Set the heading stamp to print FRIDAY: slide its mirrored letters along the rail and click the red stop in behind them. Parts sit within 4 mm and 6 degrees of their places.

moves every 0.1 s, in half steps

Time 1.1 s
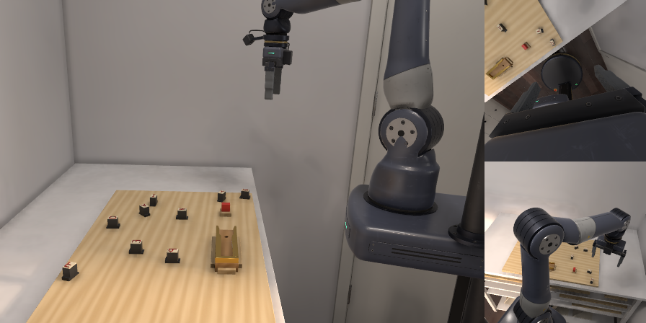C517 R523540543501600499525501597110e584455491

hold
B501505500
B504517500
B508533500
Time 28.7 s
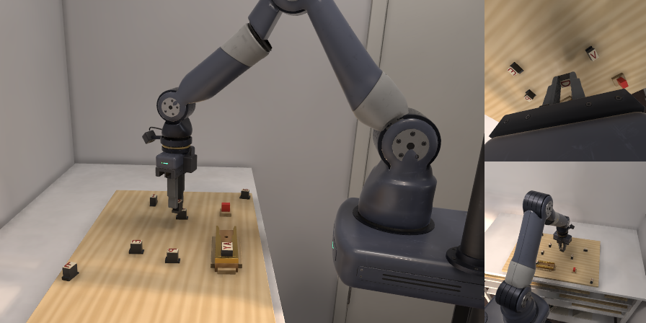C517 R468596479500600500537500593021e525475468

R568500498500594500500
R570500498500594500500
R569500500498592500500
R570504498498592500500
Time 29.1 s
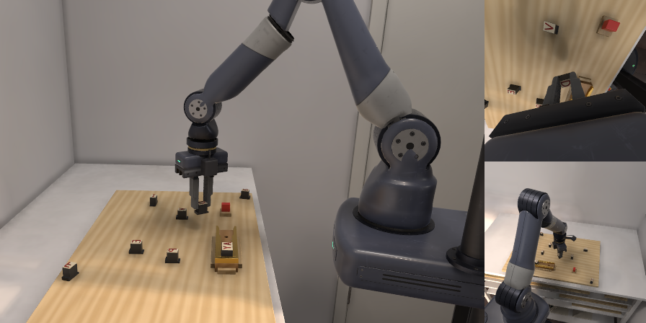C517 R482596478500600500588500547021e533470467

R571512492500586500500
R561524484500558500500
R545534479500526500500
R524532481500508500500
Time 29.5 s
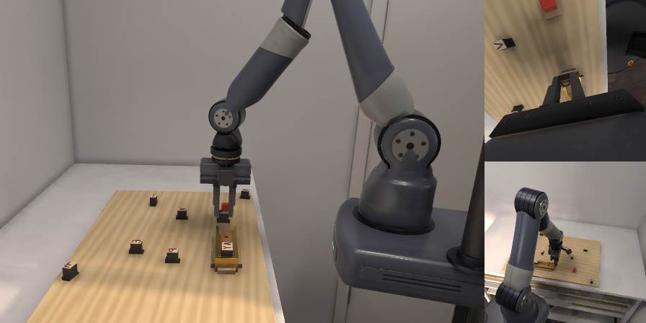C517 R495601475500600500600500505021e535468466

R510524484
R502512492
hold
hold
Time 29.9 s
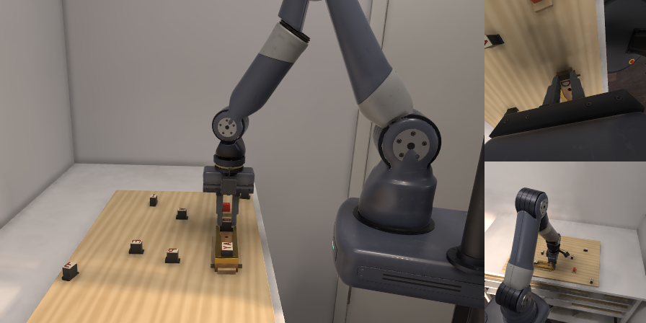C517 R496604473500600500600500504021e533469466

R500502488
R501502476
R503502468
R503502466
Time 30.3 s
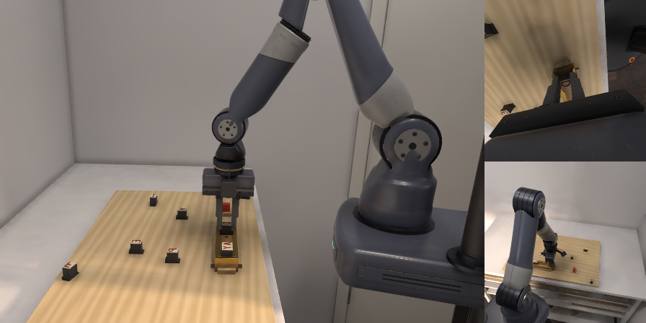C517 R496604468500600501600500504021e533469463

R503502464
R502502460498500502500
R503502454
R502502449
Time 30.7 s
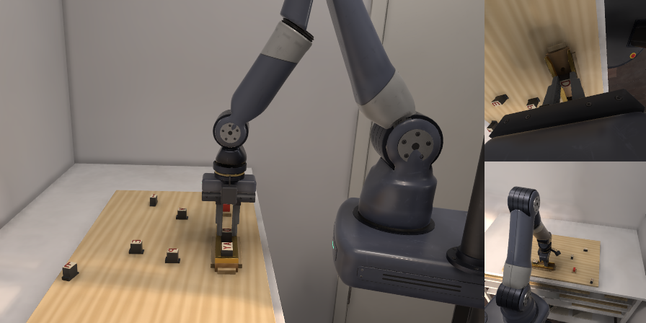C517 R497604459500600500600500504021e534468459

R503500447
R502500449
R504500460
R503498476
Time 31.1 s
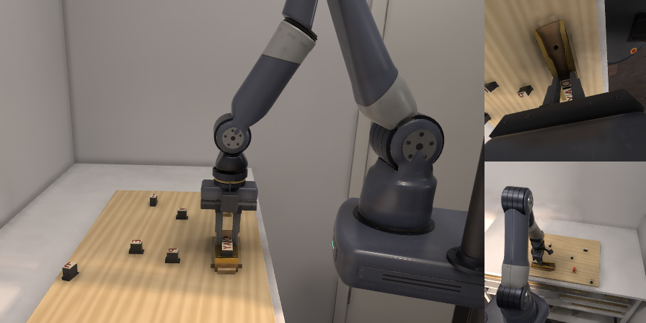C517 R497604450500600500600500504021e534468453

R502498490
hold
R500500498
hold
R502498500500500500500
hold
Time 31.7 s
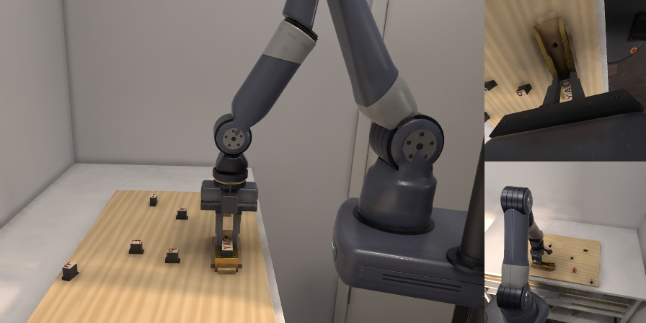C517 R497604449500600501600500504021e534468452

hold
hold
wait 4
R502498500500500500517
hold
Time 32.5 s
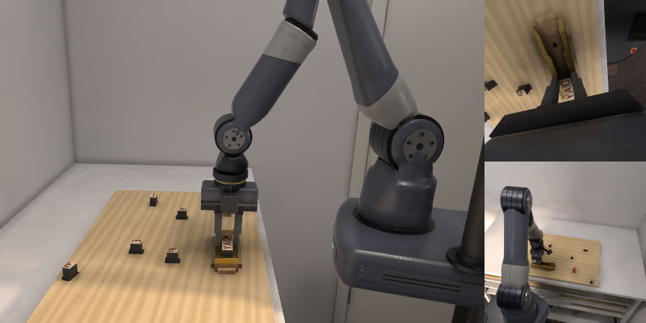C517 R497604449500600501600500504030e534468452

hold
hold
hold
R500490502
R498476502498502500500
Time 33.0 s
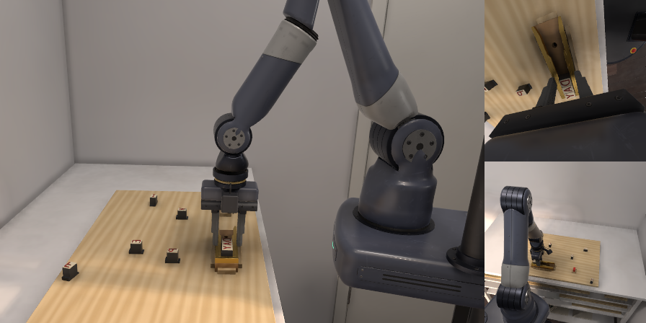C517 R497603449500600501600500504038e535468452

R487466516498508500500
R471466541500520500500
R454476566500538500500
R440486584500556500500
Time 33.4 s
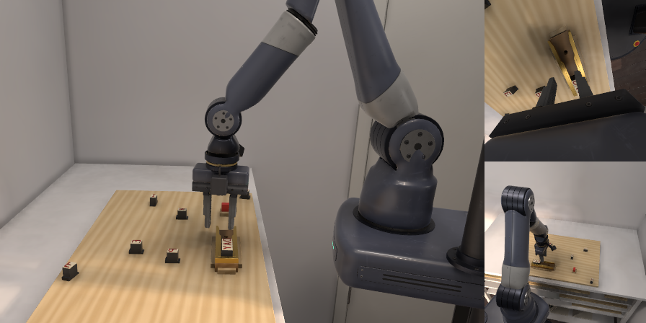C517 R491597457500600500599500488038e537466456

R431494594500566500500
R429498598500570500500
R431498596500570500500
R431498596500570500500
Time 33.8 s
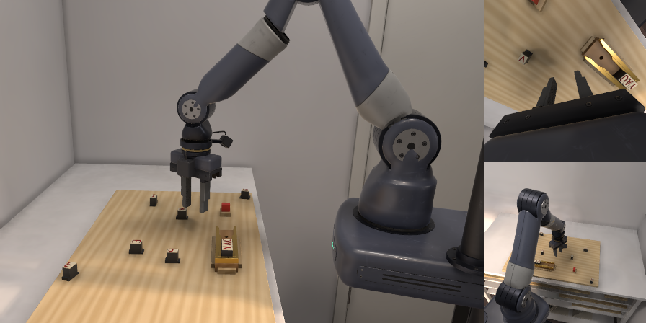C517 R476596477501600499581499441038e529472467

R431498594502570502500
R429500596502570502500
R429500596502570500500
R429500596500570500500
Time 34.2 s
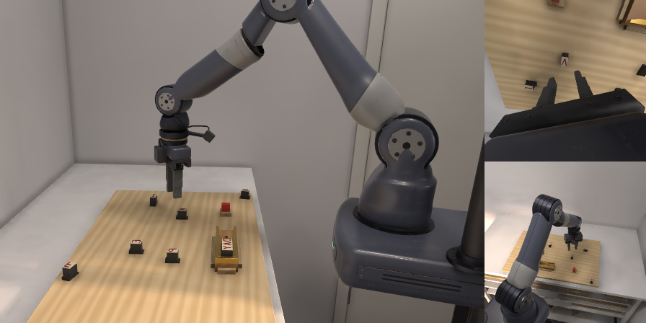C517 R460596498501600500540500408038e521481477

R434504591500562502500
R440514584502554502500
R457522560502536500500
R475528534502518500500
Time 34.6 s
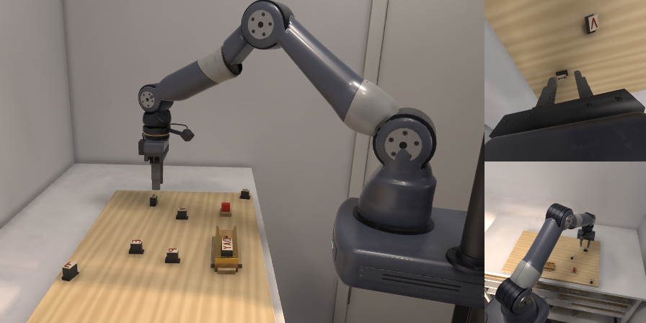C517 R448599515501600500501500400038e513495487

R491522512
R499510504
hold
hold
R500500498
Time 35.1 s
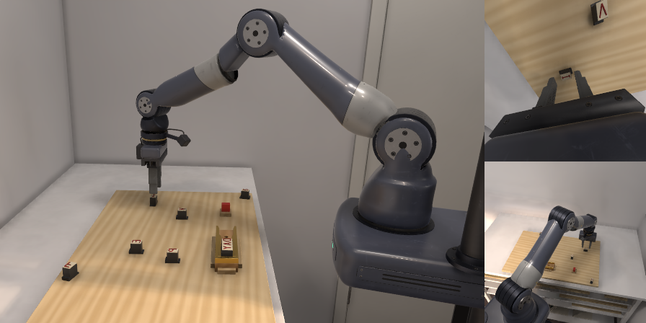C517 R446602517500600500499500400038e512498488

R500512500
R500524500
R502530500
R502528500500500502500
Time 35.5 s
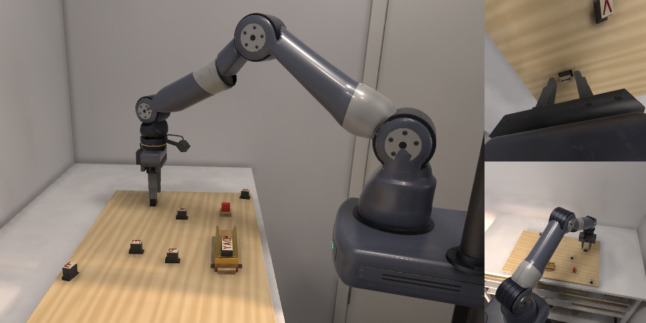C517 R446607517500600500499500400038e511500488

R502518500
hold
hold
hold
R502498500500500500462
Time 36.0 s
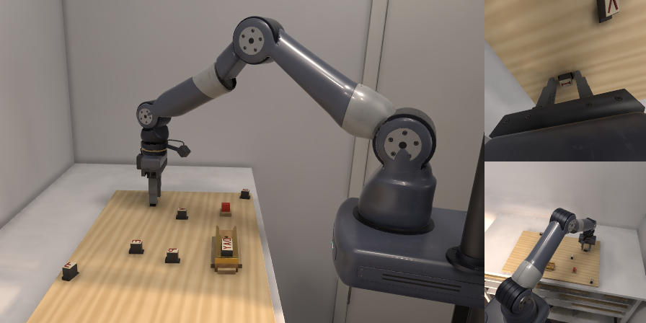C517 R446610517500600500499500400038e510501489

hold
hold
hold
hold
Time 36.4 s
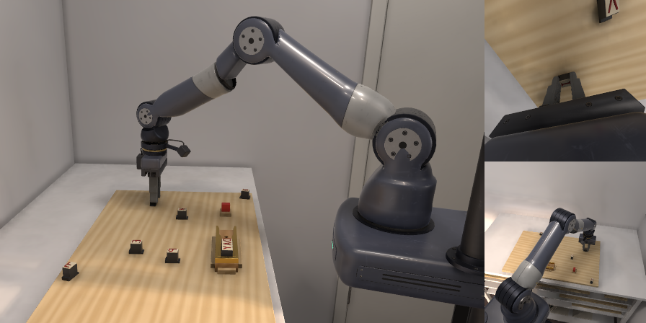C517 R446609517500600500499500400021e510501489

hold
R502488498
R503472496500498500500
R515454489500484500500
R534442476500462500500
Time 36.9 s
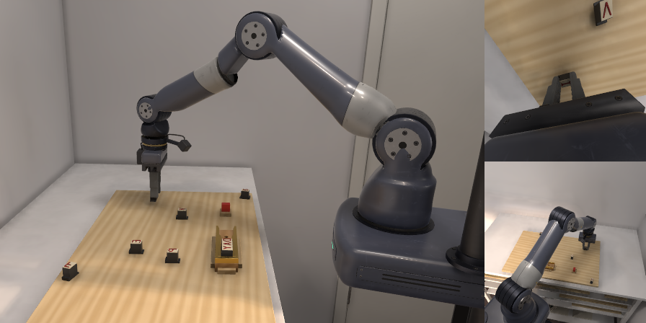C517 R447604516500600500504500400021e512497488

R556446458500438500500
R578466439500422498500
R592484429500414498500
R599494427500410498500
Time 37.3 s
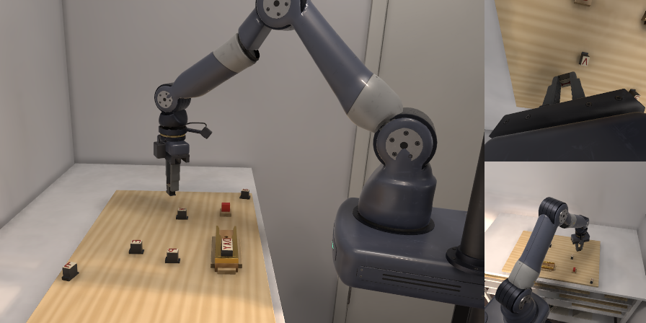C517 R462596504499600500555501417021e522481480

R599498427498410498500
R597500424498410498500
R597502424500410498500
R593508423500412500500
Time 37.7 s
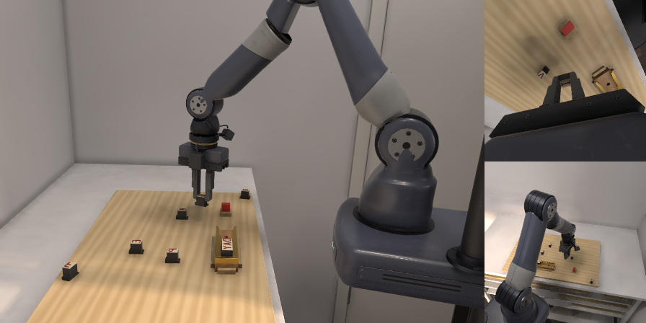C517 R483596488500600500595500470021e533470472

R580518429500430500500
R555532440498462498500
R529536457498486498500
R514530474
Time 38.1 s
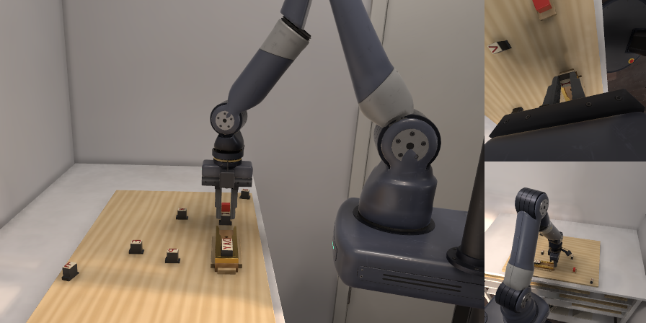C517 R496602475501600500600499503021e535468466

R505518487
hold
hold
hold
R500502488
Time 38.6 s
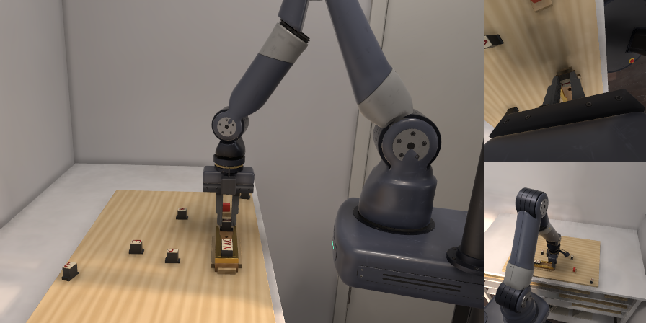C517 R496604473500600500600500504021e533469466

R501502474
R503502464
R504502462
R502502460
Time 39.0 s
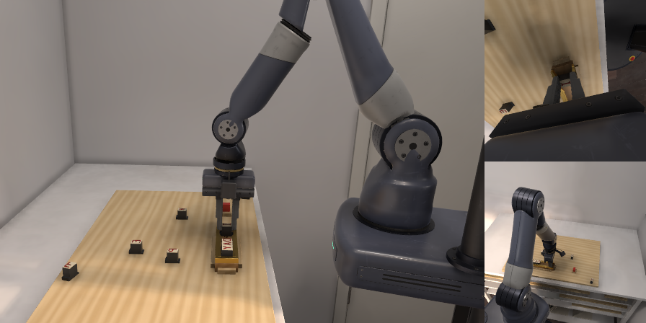C517 R496604466500600500600500504021e533469462

R503502458
R504500452500500502500
R504500450
R503498458
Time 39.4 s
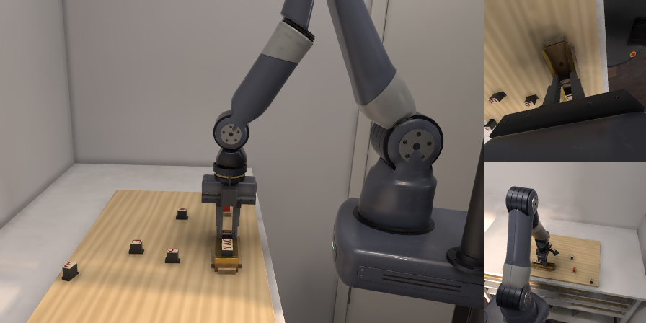C517 R497604456500600500600500504021e534468456

R502498472
hold
R500498498
hold
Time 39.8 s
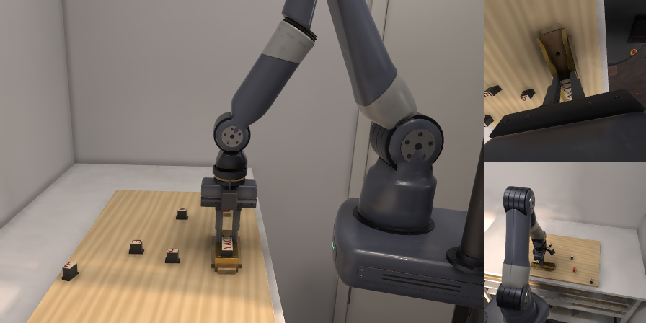C517 R497604453500600501600500504021e534468454

hold
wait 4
R502500500500500500517
hold
hold
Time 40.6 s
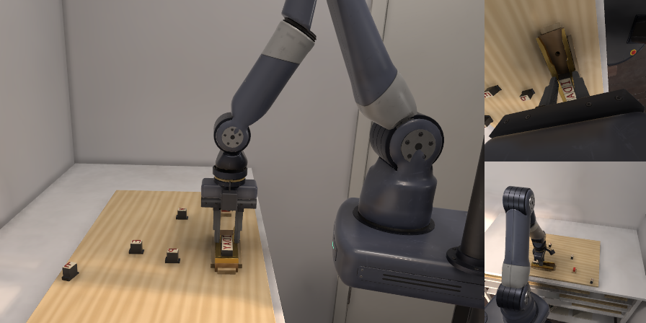C517 R497604453500600501600500504035e534468454

hold
R502492502
R501476504498500500500
R502464519
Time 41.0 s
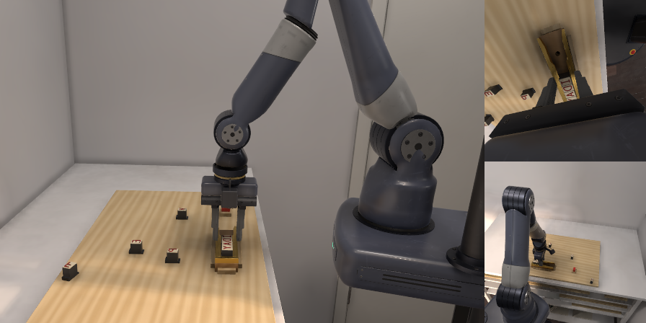C517 R497602453500600500600500504038e536467454

R507464553500504500500
R513474586500506500500
R515486613500508500500
R516494628500510500500
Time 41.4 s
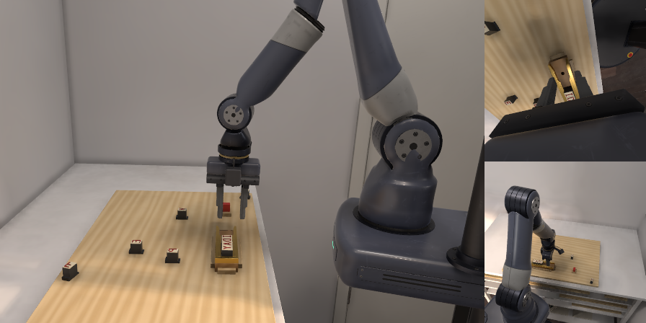C517 R499596469500600499600500500038e542464463

R518498632502510500500
R518500632502510500500
R518500630502510500500
R518500632502510498500
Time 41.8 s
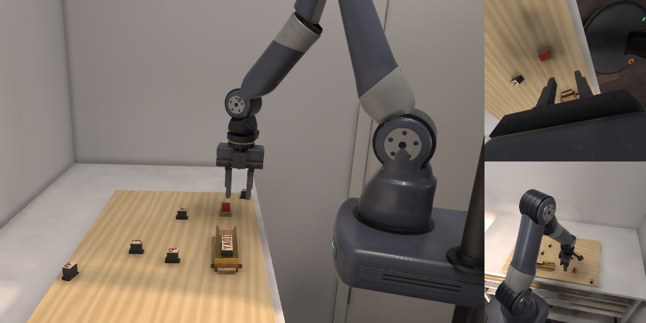C517 R503596497499600499600501492038e544465477

R518500632502510498500
R516504628502510498500
R518512622502508500500
R513520603502506500500
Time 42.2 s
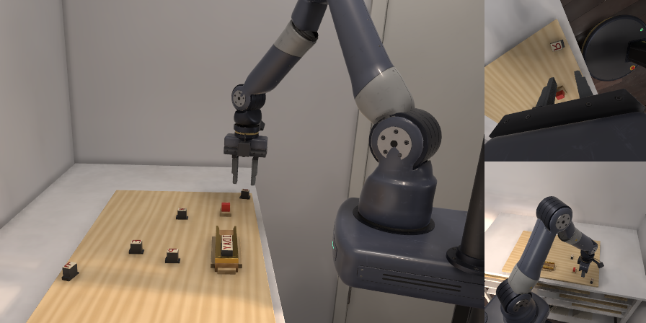C517 R506597524500600499599500485038e545470491

R509528565
R503530533
R501518513
hold
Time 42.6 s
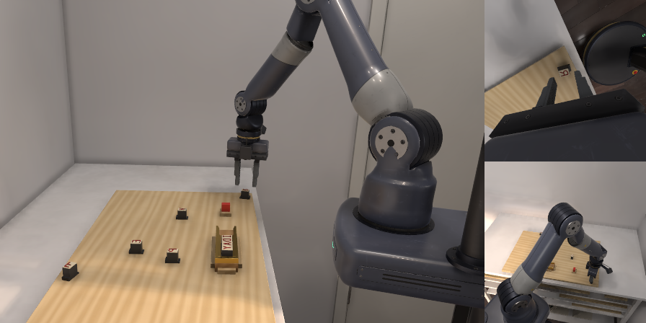C517 R507602534500600500599500484038e543475498

hold
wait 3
R500500498
hold
hold
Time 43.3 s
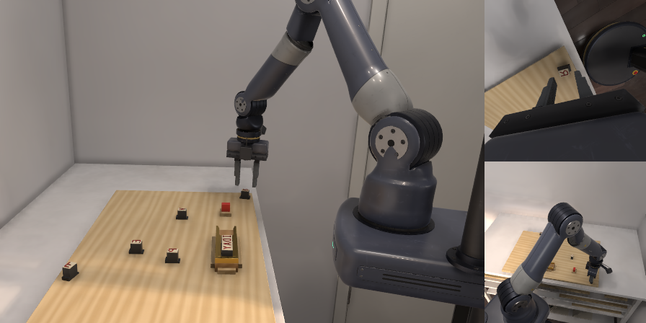C517 R507602534500600500599500484038e543475498

R498512500500502500500
R498526502
R500532502500502500500
R502528500
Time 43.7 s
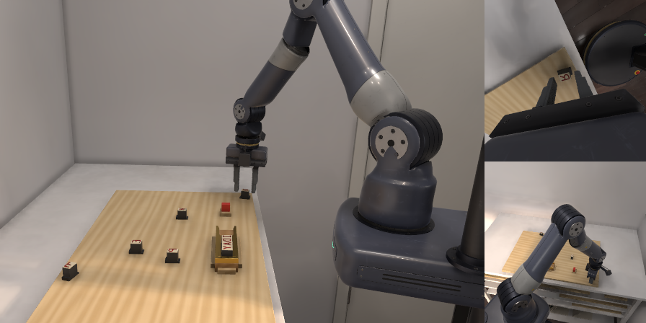C517 R507608534500600500598500482038e540477500

R500516500
hold
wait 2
R502500498500500500462
hold
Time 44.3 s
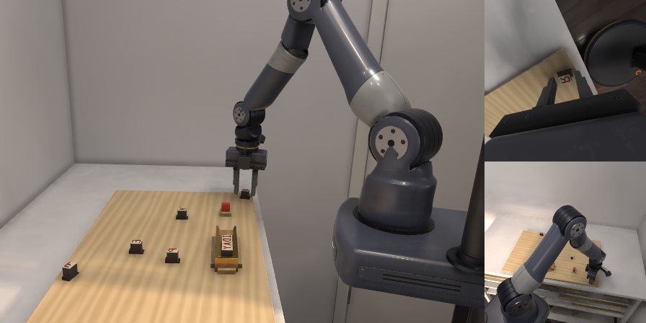C517 R507609534500600500598500482038e539479501

hold
hold
hold
hold
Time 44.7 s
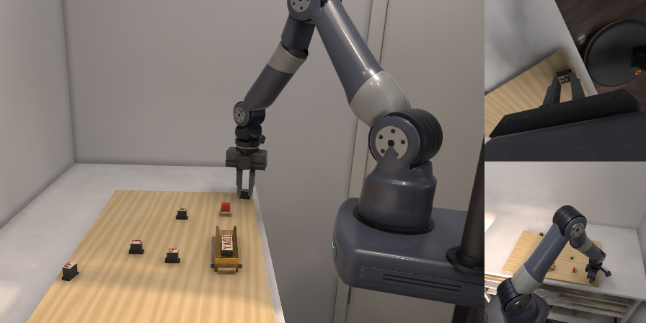C517 R507609534500600500598500482021e539479501

R500488498500496500500
R501470496500490500500
R500458490500472500500
R497454477500444500500
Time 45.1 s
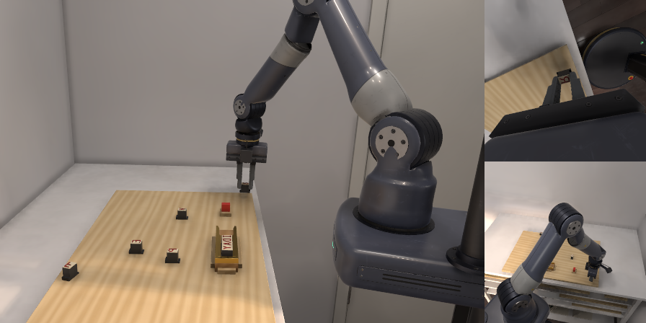C517 R507603532500600500600500498021e542475498

R493460464500422498500
R493470456500412498500
R492480449500406500500
R491486447500406500500
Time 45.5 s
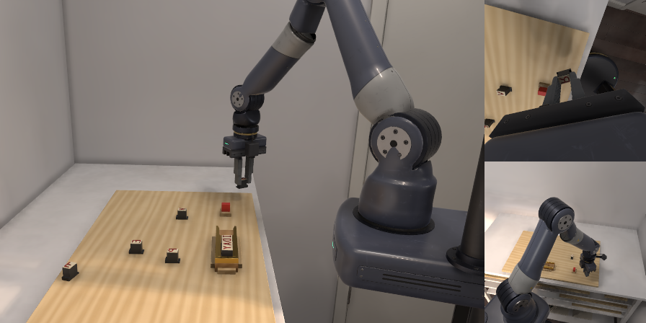C517 R505597522500600500579500561021e544470490

R489492445500404500500
R489498445500404500500
R489500443500404500500
R491498443500406498500
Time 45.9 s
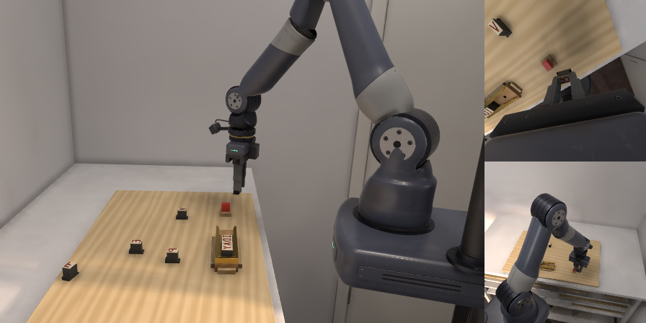C517 R502596510500600500520500598021e543468484

R491498445500406498500
R491500445500406500500
R491500447500406500500
R491500445500404500500
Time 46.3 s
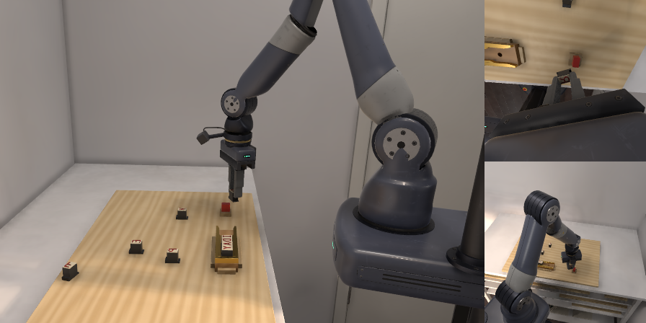C517 R500596498500600501451500587021e542467478

R489500445500404500500
R489500445500404500500
R491502445500406500500
R491506443500406500500
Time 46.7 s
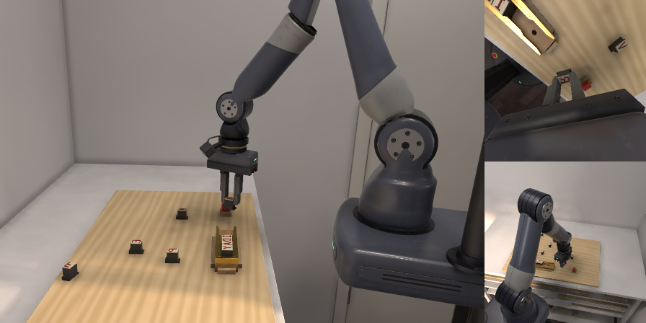C517 R497597486500600501406500533021e540466472

R492514441500420500500
R493528435500442500500
R497534446498468500500
R499528467498488500500
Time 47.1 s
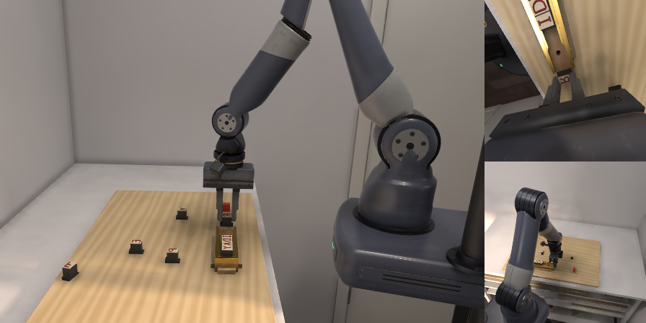C517 R496603474500600500400500496021e535468466

R501518486
hold
R502502498
hold
hold
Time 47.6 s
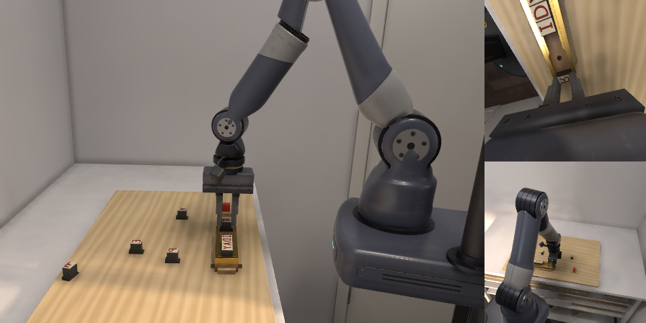C517 R496604473500600500400500496021e533469466

R500502490
R501502478
R503502468
R503502466
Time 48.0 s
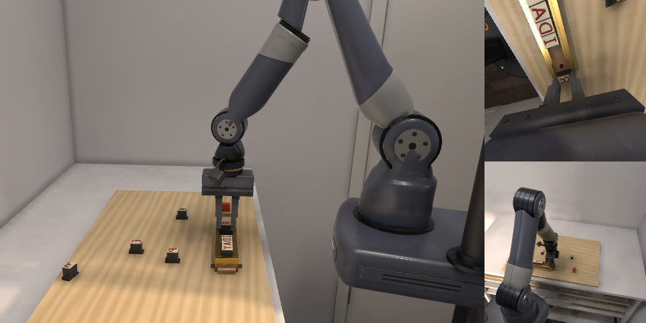C517 R496604468501600500400501496021e533469463

R503502466500500502500
R503502464
R504502462
R504500462
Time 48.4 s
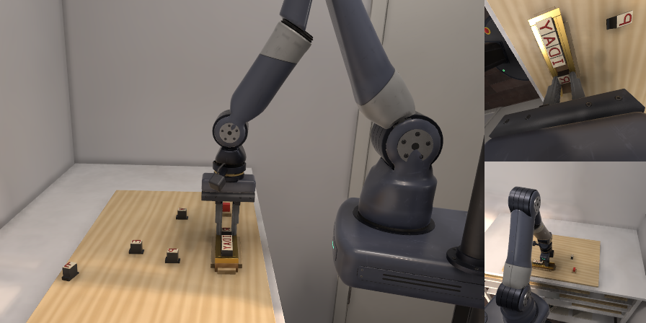C517 R496604460500600500400500496021e533469459

R502500470
R500498480
R500498490
hold
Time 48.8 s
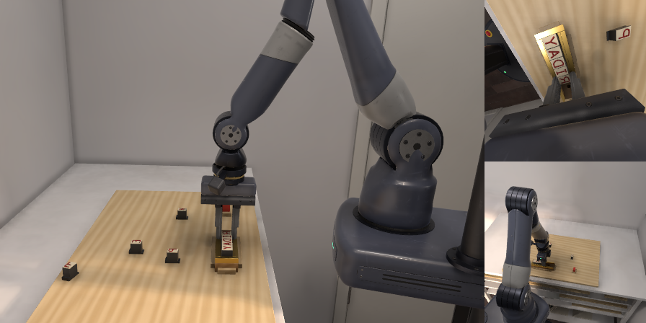C517 R496604457500600501400500496021e533469456

hold
R502500500500500500500
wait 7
R502500500500500500517
hold
hold
